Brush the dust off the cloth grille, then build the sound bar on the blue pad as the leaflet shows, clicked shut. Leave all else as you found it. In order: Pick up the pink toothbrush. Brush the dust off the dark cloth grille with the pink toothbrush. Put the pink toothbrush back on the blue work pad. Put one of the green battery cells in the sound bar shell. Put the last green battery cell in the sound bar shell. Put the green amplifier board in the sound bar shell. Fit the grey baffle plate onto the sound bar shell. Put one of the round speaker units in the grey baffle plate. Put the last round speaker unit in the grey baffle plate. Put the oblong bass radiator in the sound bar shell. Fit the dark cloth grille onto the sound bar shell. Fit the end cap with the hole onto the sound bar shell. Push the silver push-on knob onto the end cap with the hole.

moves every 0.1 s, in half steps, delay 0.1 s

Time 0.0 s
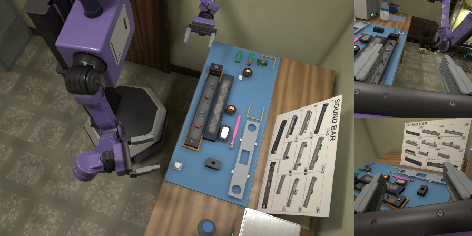C564 R479726329597507523523495403094e426786371 L515749453472507404404498528094e490689554

hold
R500494500 L500494500
R500482500e500482500 L500482500e500482500
R500464500e500464500 L500464500e500464500
R500448500e501450498 L500448500e500448500
R500438500e503446493 L498438499e497444503
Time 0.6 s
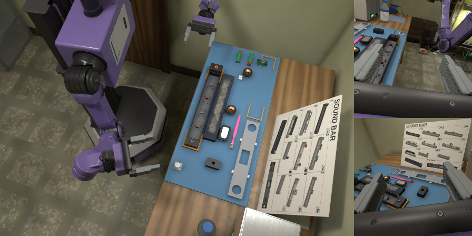C564 R479723329597507522523495403094e426783371 L515746453472507404404498528094e490687554

R500438500e503446493 L498438499e495444502
R500442500e502446496 L500442500e497446503
R500448500e499448502 L500448500e500448500
R500448500e499448502 L500450500e500448500
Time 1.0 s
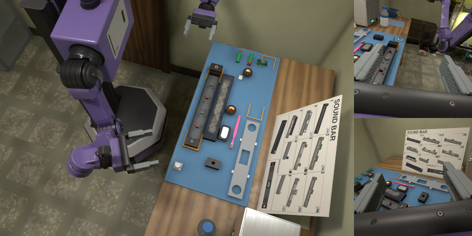C564 R479713329597507522523496403094e427774370 L515736453472507404404498528094e489677554

R500452500e498450504 L500452500e503450499
R500462500e495452511 L500462500e506454496
R500478500e495470511 L500478500
Re499486508
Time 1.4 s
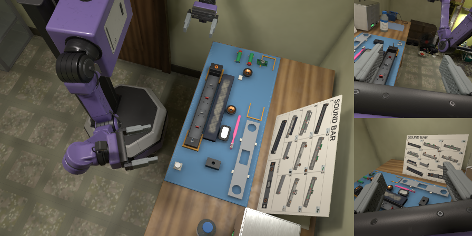C564 R479705329597507522523495403094e426765370 L515728453472507404404498528094e490668554

hold
hold
hold
B500500495
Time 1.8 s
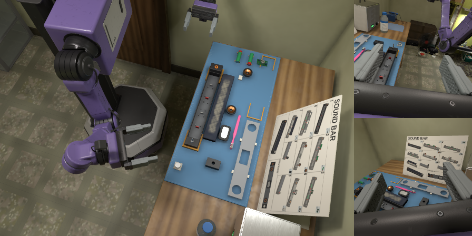C564 R479704329597507522523495403094e426763371 L515727453472507404404498528094e490667553

B500500487
L500498500 B500500477
R496500498 B500500469
B500500460
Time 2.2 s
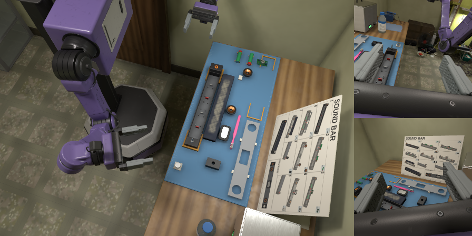C564 R474703327598507519519495402094e423763371 L515727450469507405405498531094e493667551

R496500498 L499500497 B500500452
B500500444
B500500438
B500500432
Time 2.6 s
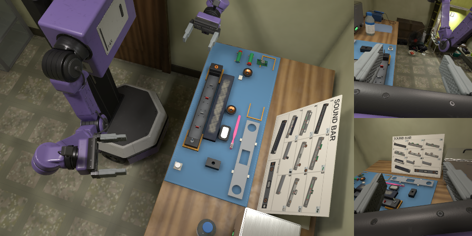C564 R456703319600507506506495400094e411763369 L513726435456507411410498544094e506667538

R498500499 B500500427
B500500422
B500500419
B500500417
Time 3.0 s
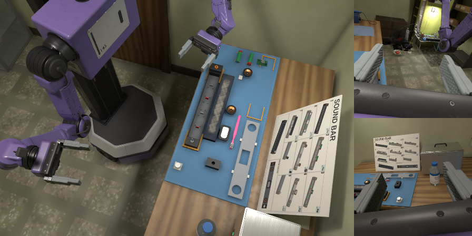C564 R425704311599507484485495401094e393763370 L506727413438507422422498562094e521667515

B500500417
B500500417
B500500417
B500500419
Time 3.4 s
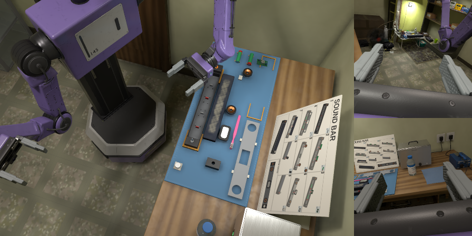C564 R390704311592507461461495408094e372763377 L493727390421507439439498579094e532667486

B500500423
B500500427
B500500432
B500500438
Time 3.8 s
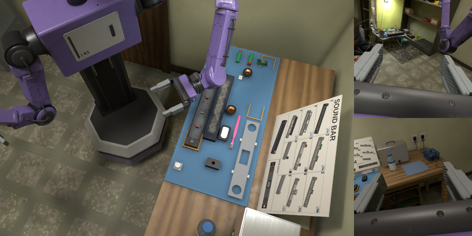C564 R357704319580507441441495419094e355763387 L475727372409507459459498591094e536667456

B500500445
B500500453
B500500461
B500500469
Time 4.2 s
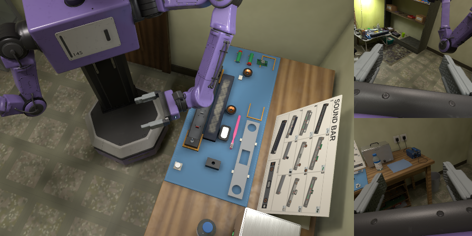C564 R335704330569507428428495430094e344763397 L460726362403507475475498597094e534667435

R503500499 L502500501 B500500478
B500500487
L504500502 B503500496
R503498499 B514500500
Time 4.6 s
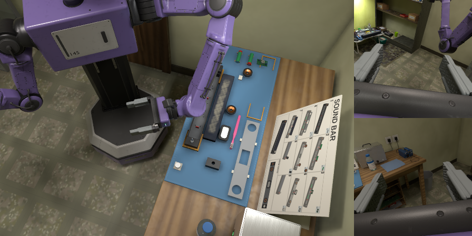C564 R326704335564507423424495436094e341763401 L454727359402507482482498598094e532667426

L503500499 B529500501
B542500500
B547500501
B543500501
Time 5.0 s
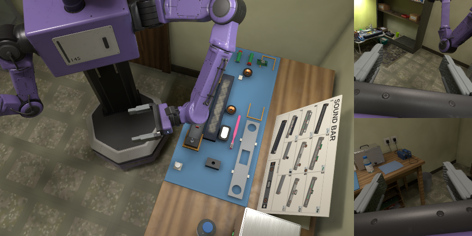C564 R329703326564507423423495436094e343763391 L457726349402507482482498598094e535667416

B531500500
B514500500
B503500505
B501500514
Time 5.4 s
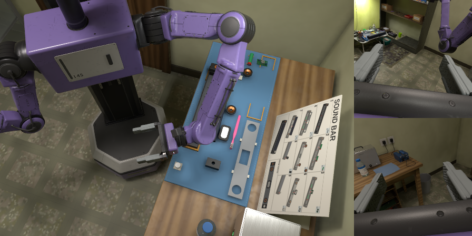C564 R333704311564507424424496436094e347763378 L461727334402507482482498598094e539667403

B503500525
R505502493 B505500535
R507502494 B506500544
B508500552
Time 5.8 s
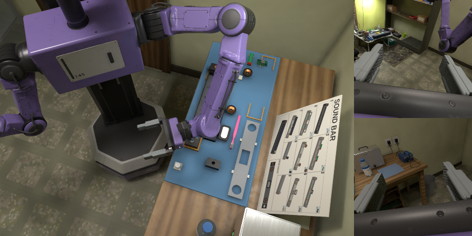C564 R341704306569507428428495431094e351763373 L467726338403507476475498597094e541667410

L500498504 B509501559
B510501566
R503500497 B510501572
L502500501 B511501576
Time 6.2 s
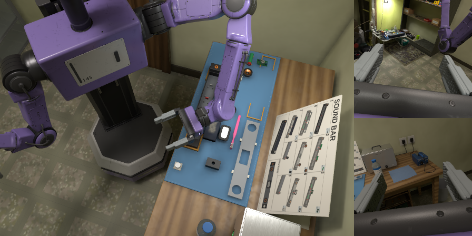C564 R366704292580507441441495420094e364763359 L484726345409507459459498591094e544667429

L501500503 B512501580
B513501582
L502500501 B512501583
B512501582
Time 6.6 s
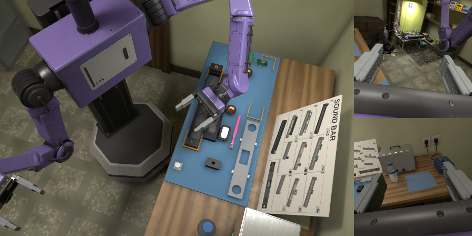C564 R402704280592507461461495408094e384763345 L504726359421507439439498579094e543667455

B512501580
B512501576
B511501572
B510501567
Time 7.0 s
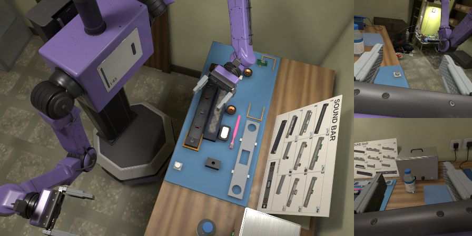C564 R441703276598507484484495401094e408763336 L521726378437507422422498563094e536667480

B508501561
B507501553
B507501544
R496500498 L499500497 B506501535
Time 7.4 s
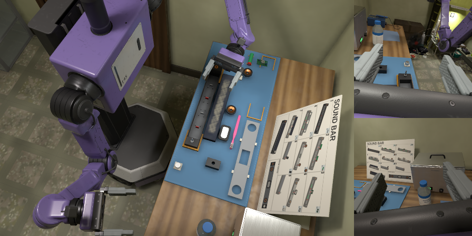C564 R470703280600507502502495400094e427763332 L531726395453507412412498547094e527667498

B504500525
R496500498 L499500497 B502500516
R494500500 L496498498
hold
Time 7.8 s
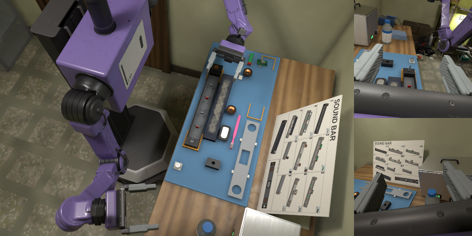C564 R483704283599507510510495401094e436763332 L534727402460507409408498540094e522667505

R498500499
hold
hold
L500500500
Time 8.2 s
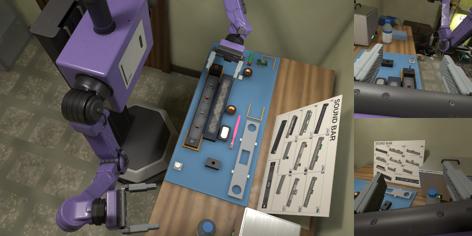C564 R483704283599507510511495401094e436763332 L534726402460507409408498540094e522667505

hold
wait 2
L506498496502496505500
L515494489506486517500
L531488478512470535500e492500514
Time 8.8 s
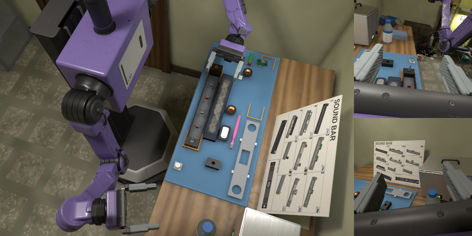C564 R483704283599507510511495401094e436763332 L535726402461507408408496539094e522667505

L544484470518456557500e487502523
L556486469523444576500e484506528
L558494474524436594500e481504531
L554506485527432608500e478504534
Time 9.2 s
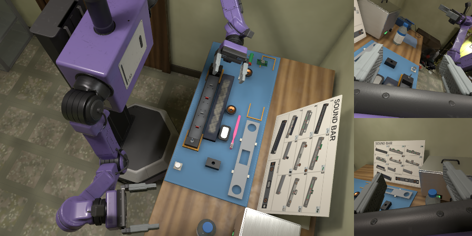C564 R483704283599507510511495401094e436763332 L542724397484508402409461512094e520667508

L540518497527432615500e475504535
L521530506526438616500e475506535
L499536513524444611500e478510532
L485536516521454597500e481510527
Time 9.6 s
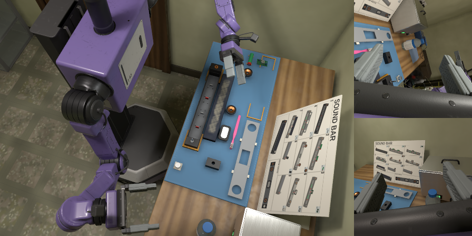C564 R483704283599507510511495401094e436763332 L549727396512523404456414474094e516668513

L479532515518464578500e485508522
L480524511513476553500
L486512507508488529500
L492506503504496512500
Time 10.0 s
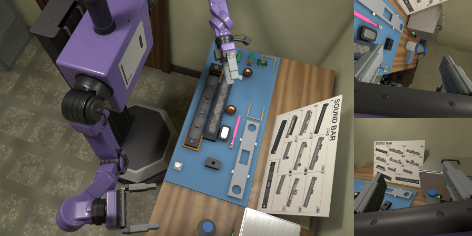C564 R483704283599507510511495401094e436763332 L545732398518540410503408460094e514669518

hold
hold
hold
hold
L504502502500498504500
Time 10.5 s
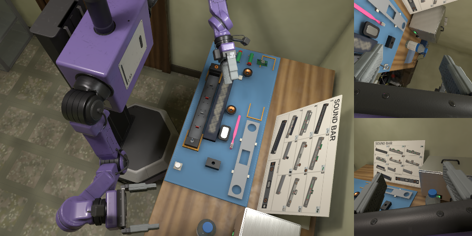C564 R483704283599507510511495401094e436763332 L545733399517541410507409459094e513669517

L517510505501488518500e503510503
L538524513504470545500e507520505
L557542525505448578500e511532505
L567558538506426613500e512530503
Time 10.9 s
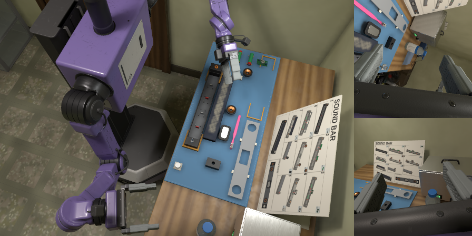C564 R483704283599507510511495401094e436763332 L547734399519544412519411459094e514670517

L558570547504410644500e514540502
L541568549501400669500e514544502
L518554546497396682500e514548502
L497528535494398690500e512548503
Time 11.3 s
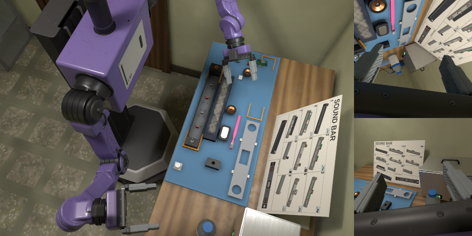C564 R483704283599507510511495401094e436763332 L558745406518562423589457486094e516676518

L481496525491408686500e506546507
L477466514488422674500e505542504
L480448507486440652500e502538505
L488442504485458621500e500526504
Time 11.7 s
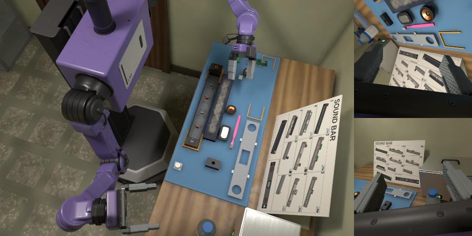C564 R483704283599507510511495401094e436763332 L556747412488563423570560538094e518684519

L494452504487474585500e502518501
L498470504492486546500e498514504
Le499508502
hold
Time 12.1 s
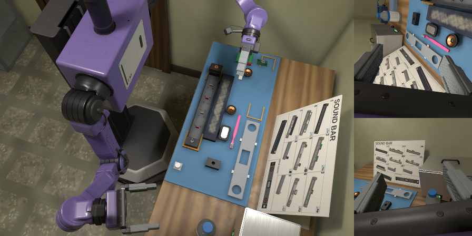C564 R483704283599507510511495401094e436763332 L555739412472545415515589542094e518688519

hold
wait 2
R498496499501500498500
R497490497504502495500
R494482493506502491500
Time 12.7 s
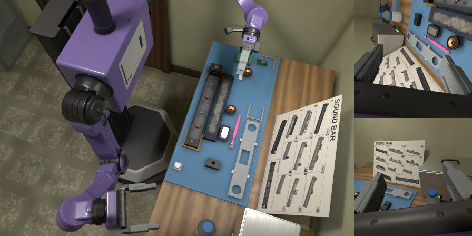C564 R483703283599507510511495401094e436763332 L555738412472544415514590542094e518688520

R491474490509502489500e533492494
R487466488510502485500e544488492
R484458485515504480500e553484491
R481452484516504476500e559480492
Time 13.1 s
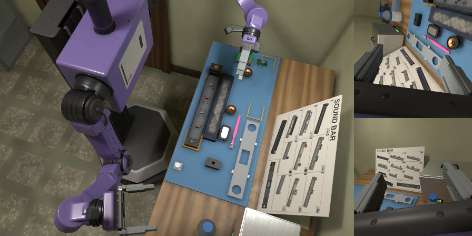C564 R481699282600500509509499400094e440762331 L555738412472544415514590542094e518688520

R476448484520502471500e567474490
R472444484524500469500e575466490
R468440483525498465500e582458488
R464436483527496461500e587448488
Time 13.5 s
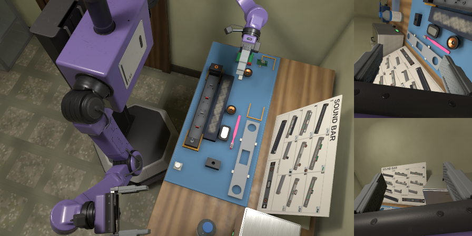C564 R477691279598483507508509401094e451758329 L555738412472544415514590542094e518688520

R458436485529492456500e591440489
R454436486532488453500e593430490
R451438487533484451500e593418490
R448440490532478448500e590406491
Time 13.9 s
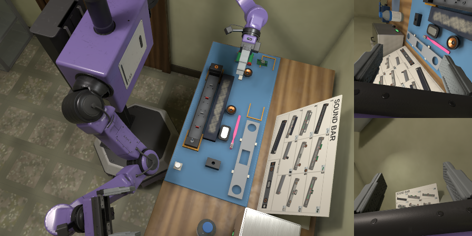C564 R470680276591458506516523404094e467748327 L555738412472544415514590542094e518688520

R447442492531474444500e587394494
R446444495530468441500e581384498
R447448498528462440500e572372499
R448452501525456439500e563362504
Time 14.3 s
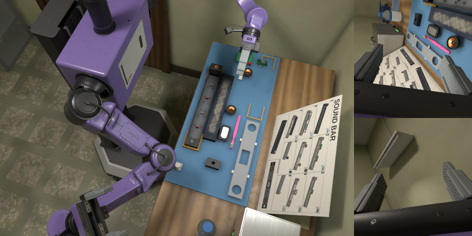C564 R461670275571430507539532414094e482731325 L555738412472544415514590542094e518688520

R447456502519454437500e553356508
R450460506510456433500e543350517
R455466510497472423500e531348525
R462480515484504407500e521346543
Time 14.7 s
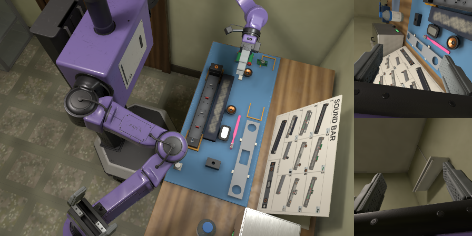C564 R452662275538408511570520432094e492707327 L555738412472544415514590542094e518689520

R469500518485542393500e508352551
R478528517502566382500e498368558
R490554515527578379500e488380558
R505580515554576377500e479390556
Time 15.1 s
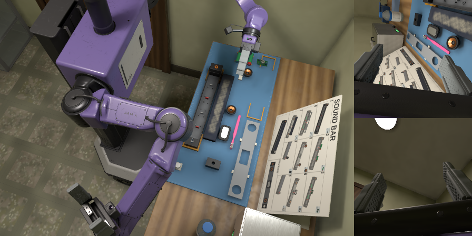C564 R446662278482403519557474422094e494681335 L555738412472544415514590542094e518688520

R525598519577568380500e472396558
R550600525594552391500e464400557
R572592531597528410500e457408552 L500500500
R585572535590504433500e453416546
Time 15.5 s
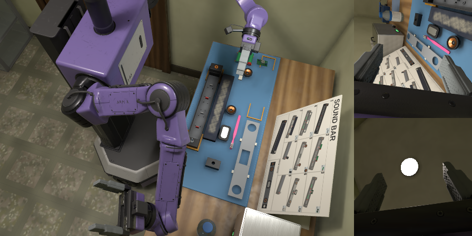C564 R449677281426433505502490401094e490663345 L555738412472544415514590542094e518688520

R590552534575482453500e454426540
R589534536561470466500e453436535
R586522539549466475500e455444531
R582512542543464479500e454450529
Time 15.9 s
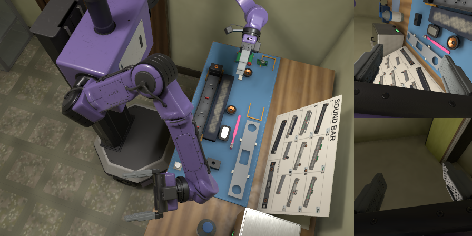C564 R465688287409467476511537408094e482649352 L555738412472544415514590542094e518688520

R576504546537464483500e456456528
R569498547531466487500e459462527
R563494547524468488500e462468524
R554492543521470491500e466474521
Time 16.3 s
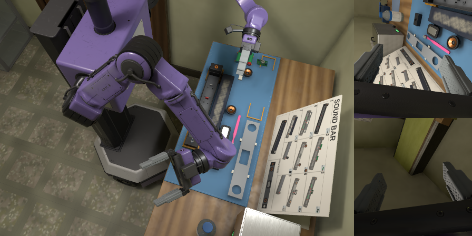C564 R479689295414487451535555424094e474641358 L555738412472544415514590542094e518688520

R546490540516474492500e469478518
R536490534513478494500e474482515
R527490528510484496500e480486511
R520494521507488499500
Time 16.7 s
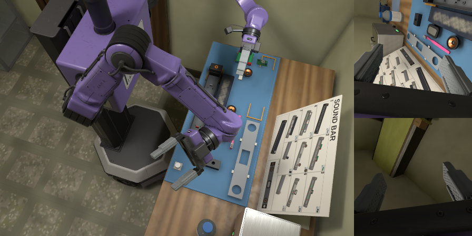C564 R487687302423498436549561438094e468637361 L555738412472544415514590542094e518688520

R512496513504492500500
hold
hold
R500500500
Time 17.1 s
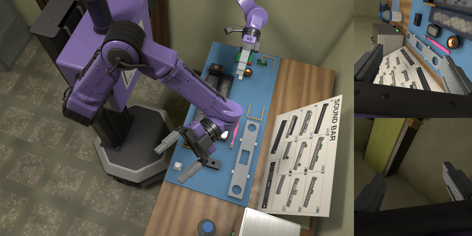C564 R490686305427501432553563443094e467635362 L555738412472544415514590542094e518688520

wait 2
R503504499
R512518498504494500500
R529546497515486500500e514508476
R553584498526474500500e527516459
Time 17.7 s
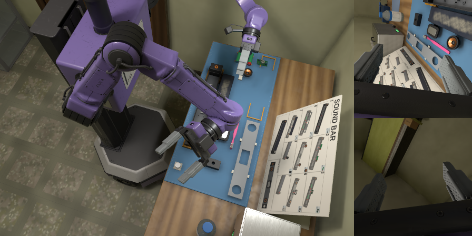C564 R491688305428501431554563445094e467636362 L555738412472544415514590542094e518688520

R574628504540464497500e540528443
R591672522554458489500e550540425
R599712549568458480500e554556410
R601742586584464467500e555570395
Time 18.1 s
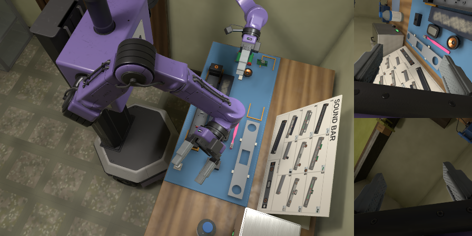C564 R504711307444521420565572474094e473640353 L555738412472544415514590542094e518688520

R596754630598476455500e550586387
R593744669609494445500e542598381
R589712700615516439500e529610380
R591666712616538437500e515614383
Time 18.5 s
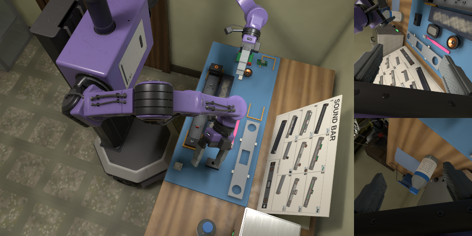C564 R521753329465573441582554519094e483654336 L555738412472544415514590542094e518688520

R598614701613558440500e503616391
R604566674605572448500
R608528632595578457500
R604502590583576467500
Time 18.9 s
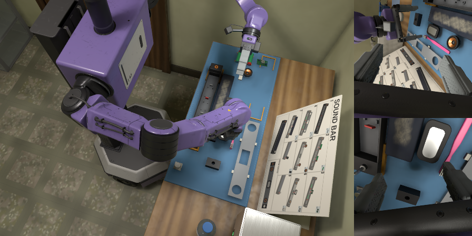C564 R538773362487599506599512509094e485674319 L555738412472544415514590542094e518688520

R592490550567566473500
R573486523549552481500
R548488509531536487500
R527492502517520494500
